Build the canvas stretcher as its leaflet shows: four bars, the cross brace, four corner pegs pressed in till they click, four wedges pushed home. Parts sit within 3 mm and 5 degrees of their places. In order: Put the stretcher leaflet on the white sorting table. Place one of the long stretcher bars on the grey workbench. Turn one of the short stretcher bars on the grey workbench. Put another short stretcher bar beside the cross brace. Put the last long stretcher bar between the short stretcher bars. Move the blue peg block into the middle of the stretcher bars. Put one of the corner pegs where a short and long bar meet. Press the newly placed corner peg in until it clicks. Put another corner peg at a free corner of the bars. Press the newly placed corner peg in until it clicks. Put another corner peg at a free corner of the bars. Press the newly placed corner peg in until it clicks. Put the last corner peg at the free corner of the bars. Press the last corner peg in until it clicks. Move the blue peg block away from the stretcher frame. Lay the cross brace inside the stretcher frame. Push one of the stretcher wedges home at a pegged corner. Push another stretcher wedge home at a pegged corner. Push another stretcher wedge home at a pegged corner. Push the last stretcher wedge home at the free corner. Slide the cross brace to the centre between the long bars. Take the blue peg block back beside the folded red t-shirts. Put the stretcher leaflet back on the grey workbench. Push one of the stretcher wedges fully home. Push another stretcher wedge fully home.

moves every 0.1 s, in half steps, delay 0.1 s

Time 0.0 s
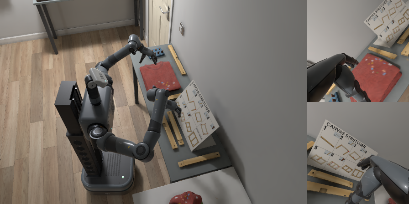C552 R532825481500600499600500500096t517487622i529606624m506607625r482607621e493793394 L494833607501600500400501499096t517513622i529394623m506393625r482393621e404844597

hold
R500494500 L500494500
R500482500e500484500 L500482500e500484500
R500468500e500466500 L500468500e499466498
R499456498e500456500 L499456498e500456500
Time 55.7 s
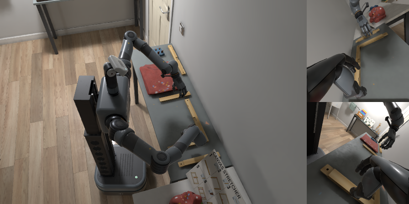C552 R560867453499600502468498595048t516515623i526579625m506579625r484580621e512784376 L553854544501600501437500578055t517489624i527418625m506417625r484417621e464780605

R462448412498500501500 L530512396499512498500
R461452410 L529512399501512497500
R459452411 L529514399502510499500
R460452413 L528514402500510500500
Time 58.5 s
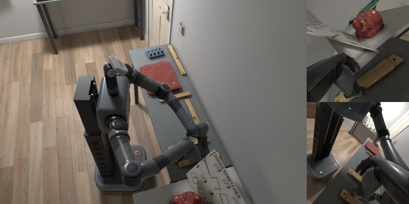C552 R544844416500600500467499594048t516515623i526579625m506579625r484580621e481770357 L585878430501600501473499596055t517489624i527418625m506417625r484417621e521818519

L499530498497498499500
L499532498
L500528500
L500526500
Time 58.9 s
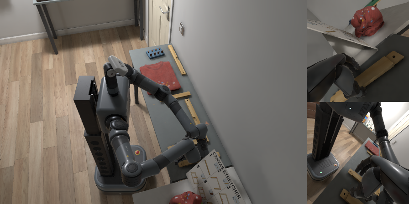C552 R544844416500600500467499594048t516515623i526579625m506579625r484580621e481770357 L585883429501600500473501596055t517489624i527418625m506417625r484417621e520820517

L498522501
L497512499
L500504500
hold
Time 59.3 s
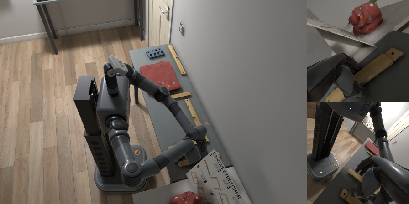C552 R544844416500600500467499594048t516515623i526579625m506579625r484580621e481770357 L585887429501600500473500596055t517489624i527418625m506417625r484417621e519821515

hold
Lt500497500i500503500m500503500r500503500
Lt500491500i499508500m500508500r501508500
Lt500488500i499512500m500512500r501512500
Lt500489500i499512500m500512500r501512500
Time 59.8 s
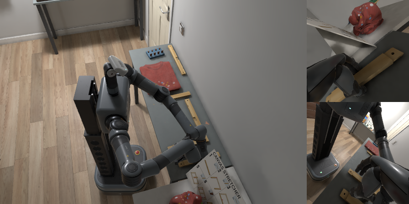C552 R544844416500600500467499594048t516515623i526579625m506579625r484580621e481770357 L585887429502600500473501596045t517484624i526423625m506423625r485422621e519821515

Lt500490500i499512500m500512500r501512500
Lt500501500i500502500m500501500r501506500
Lt502485496i499508497m500502498r500502499
Lt503467489i499515494m500506496r500504498
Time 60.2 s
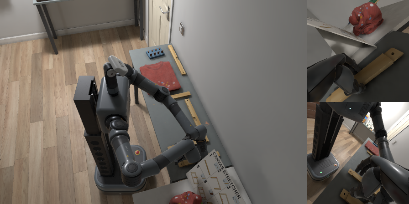C552 R544844416500600500467499594048t516515623i526579625m506579625r484580621e481770357 L585887429502600500473501596033t516481624i525431625m506431625r486433622e519821515

Lt505457483i498522492m500510496r500506498
Lt504460484i498523492r500506498
Lt504459483i498525491m500512496
hold
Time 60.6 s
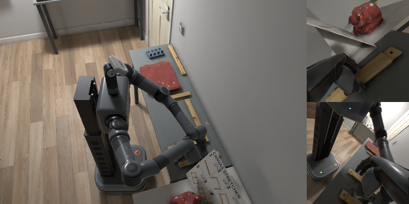C552 R544844416500600500467499594048t516515623i526579625m506579625r484580621e481770357 L585887429502600500473500596030t517477623i526431625m506431624r486432621e519821515

hold
L500472500e510486513
L499444503
L495428513
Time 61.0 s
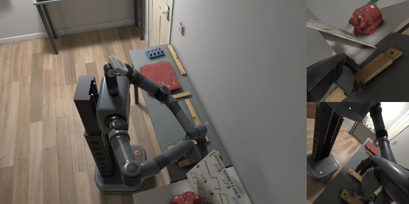C552 R544844416500600501467499594048t516515623i526579625m506579625r484580621e481770357 L585883429502600500473501596029t516477623i526431624m506431624r485431621e520820517

L486426528
L474450558
L460482586
L453498599
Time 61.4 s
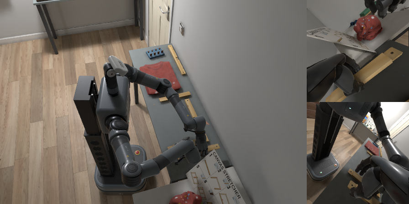C552 R544844416500600501467499594048t516515623i526579625m506579625r484580621e481770357 L581871438502600500472501596029t516477623i526431624m506431624r485431621e522818531

L451500599e475512613
L452500597
L452500597
L453500599
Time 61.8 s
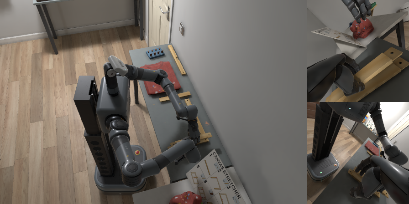C552 R544844416500600501467499594048t516515623i526579625m506579625r484580621e481770357 L570871460503600499472501596029t516477623i526431624m506431624r485431621e517821556

L451500599502500504500
L453500599
L453502599
L453500599
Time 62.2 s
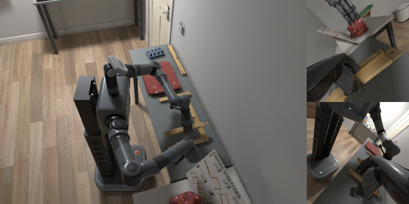C552 R544844416500600501467499594048t516515623i526579625m506579625r484580621e481770357 L560870482502600500472501596029t516477623i526431624m506431624r485431621e505820576

L453500599
L453500599
L453500599
L453502599e425430556
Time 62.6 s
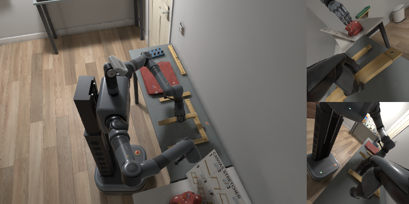C552 R544844416500600501467499594048t516515623i526579625m506579625r484580621e481770357 L550870503502600500472501596029t516477623i526431624m506431624r485431621e489813593

L453502599499498503500
L454500598
L454500598
L456502597
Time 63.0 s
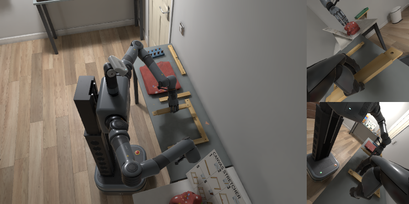C552 R544844416500600501467499594048t516515623i526579625m506579625r484580621e481770357 L539870525502600499472501596029t516477623i526431624m506431624r485431621e472796604

L457508590
L472528563
L487550534
L495554513
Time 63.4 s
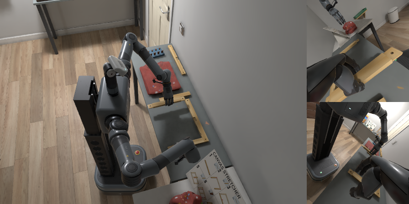C552 R544844416500600501467499594048t516515623i526579625m506579625r484580621e481770357 L531874541502600500472501596029t516477623i526431624m506431624r485431621e462781605

L500546504
L500528500
hold
hold
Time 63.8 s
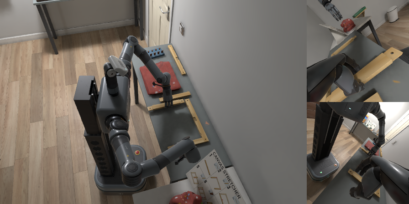C552 R544844416500600500467500594048t516515623i526579625m506579625r484580621e481770357 L531883542501600500472500596029t516477623i526431624m506431624r485431621e463788606

L500500500
Lt506459483i498524492
hold
hold
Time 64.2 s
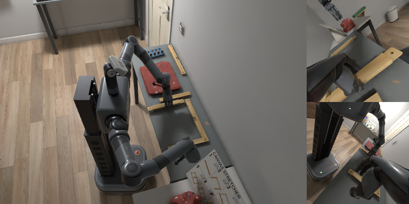C552 R544844416500600500467499594048t516515623i526579625m506579625r484580621e481770357 L531883542501600500472500596029t516477623i526431625m506431624r485431621e463788606

L504508505502502499500
L509518509504504498500
L510522508
L509520505
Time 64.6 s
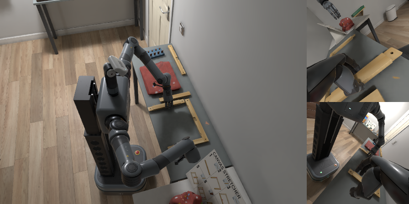C552 R544844416500600500467499594048t516515623i526579625m506579625r484580621e481770357 L532886543502600502473499596029t517477623i526431625m506431624r485432621e463790605

L513510505502500499500
L515502504
L517502503
L519502502
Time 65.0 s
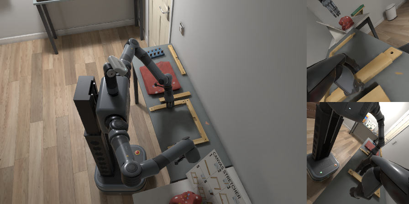C552 R544844416500600500467499594048t516515623i526579625m506579625r484580621e481770357 L535887544502600502474498596029t517477623i526431625m506431624r486432621e465793605

L514502502
hold
hold
hold
hold
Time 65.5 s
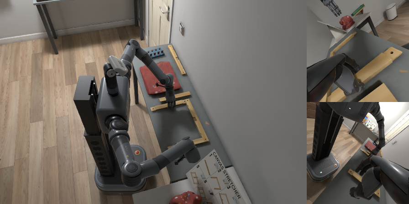C552 R544844416500600500467499594048t516515623i526579625m506579625r484580621e481770357 L537887544502600502474499596029t517477623i526431625m506431624r486432621e466795605

L510502502
L518502505500502500500
L520504506
L519504507
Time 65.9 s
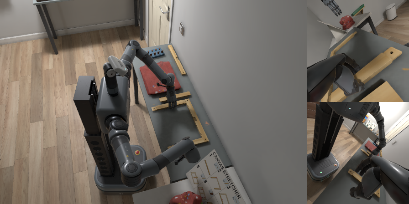C552 R544844416500600500467499594048t516515623i526579625m506579625r484580621e481770357 L540887545502600502474499597029t517477623i526431625m506431624r486432621e467796605

L516504506
L513504505
L508504503
L503504503
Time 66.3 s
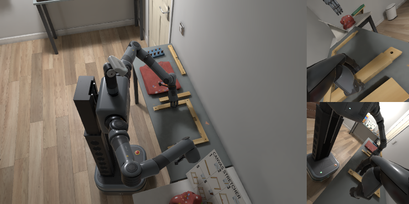C552 R544844416500600500467499594048t516515623i526579625m506579625r484580621e481770357 L543887545502600502474499597029t517477623i526431625m506431624r486432621e468798604

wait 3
Lt502478494i499513497m500506499r500503499
Lt500501500i500501500m500501500r500501500
Li500499500m500499500r500499500
Lt500501500i500498500m500498500r500498500
L499504503501500502500t500501500i500498500m500498500r500497500
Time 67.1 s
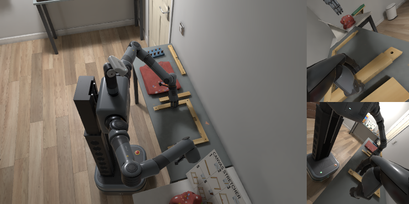C552 R544844416500600500467499594048t516515623i526579625m506579625r484580621e481770357 L543887545502600502475499597033t517480624i526430625m506430624r485431621e469799604

Lt500502500i500498500m500497500r500497500
Lt500507500i501492500m500492500r499492500
Li501490500m500492500
Lt500504500i501490499m500496500
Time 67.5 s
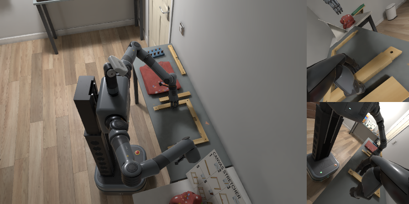C552 R544844416500600500467499594048t516515623i526579625m506579625r484580621e481770357 L543888546501600502475498597040t517483624i526427625m506425624r485426621e469799604

Lt500501500i501493499m500499500r500498500
hold
Lt500499500i500502500
Li500505501
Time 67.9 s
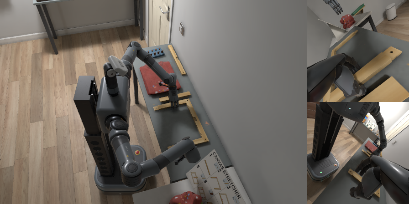C552 R544844416500600500467499594048t516515623i526579625m506579625r484580621e481770357 L543888546501600502475498597051t517486624i527416624m506421624r485421621e469799604

hold
hold
L500478500
L500452500e497462503
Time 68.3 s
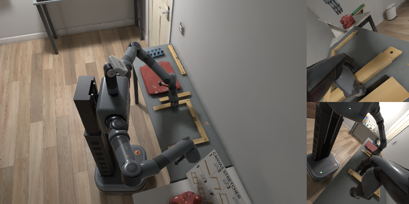C552 R544844416500600500467499594048t516515623i526579625m506579625r484580621e481770357 L543888546501600502474498597048t517486624i527420625m506421624r485421621e469799604

L501432502
L500424500
L500416500
L501410502
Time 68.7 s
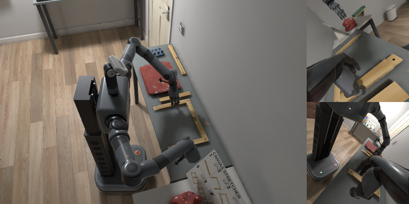C552 R544844416500600500467499594048t516515623i526579625m506579625r484580621e481770357 L543874546502600502474498597048t517486624i526421625m506421624r485421621e467789605

L501408502
L500412500
L500428500
L500450500
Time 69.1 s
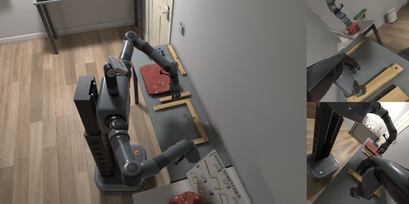C552 R544844416500600500467499594048t516515623i526579625m506579625r484580621e481770357 L543854546502600502474498597048t517486624i526421625m506421624r485421621e463776604

L500474500
hold
hold
hold
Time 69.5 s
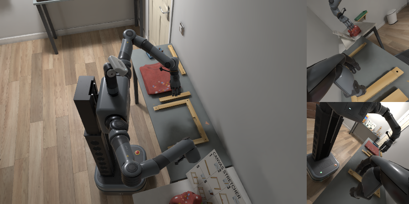C552 R544844416500600500467499594048t516515623i526579625m506579625r484580621e481770357 L543847546502600502475499597048t517486624i526421625m506421624r485421621e462773603

L500500500 B500500498
B499500493
B498500486
B497500478
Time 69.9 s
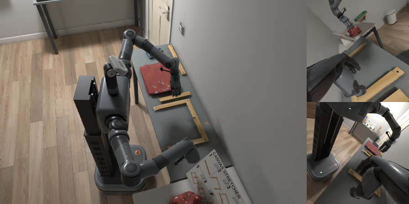C552 R543844415500600500468500595048t516515623i526579625m506579625r484580621e480770356 L544847544501600502476499597048t517486624i526421625m506421624r485421621e463773603

B496500470
R498500496 B495500464
L501500497 B494500458
R499500498500502500500 L501500497500502500500 B493500452
